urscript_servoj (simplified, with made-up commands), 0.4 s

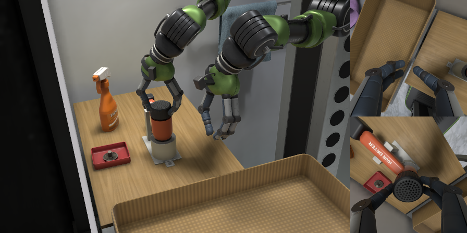R joints -44 24 66 -38 -85 -92, 518 107 161, 0 4 -100, -75 66 3, 50, tips 0 -36 145, 12 30 146, -12 31 145. L joints 22 -8 111 33 -90 81, 465 328 197, 25 23 -94, 29 -95 -15, 17, tips 0 18 145, 12 -16 147, -12 -17 147. Torso joints 765. Base. Camera 805 982 677, -30 -81 -51, -93 38 -5
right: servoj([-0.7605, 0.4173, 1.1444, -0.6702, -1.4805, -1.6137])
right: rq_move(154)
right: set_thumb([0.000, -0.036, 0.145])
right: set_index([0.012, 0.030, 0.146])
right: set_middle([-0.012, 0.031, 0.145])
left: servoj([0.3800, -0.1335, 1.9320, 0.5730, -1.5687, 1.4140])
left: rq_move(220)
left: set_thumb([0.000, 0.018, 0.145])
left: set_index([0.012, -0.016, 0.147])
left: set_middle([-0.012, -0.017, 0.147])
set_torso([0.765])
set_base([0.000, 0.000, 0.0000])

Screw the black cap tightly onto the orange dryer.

right: servoj([-0.7303, 0.6604, 0.7364, -0.4689, -1.8884, -0.7353])
right: rq_move(184)
right: set_thumb([0.000, -0.001, 0.134])
right: set_index([0.012, 0.003, 0.137])
right: set_middle([-0.012, 0.003, 0.136])
left: servoj([0.3794, -0.1324, 1.9311, 0.5731, -1.5690, 1.4148])
left: rq_move(221)
left: set_index([0.012, -0.016, 0.146])
set_base([0.000, 0.000, -0.0001])
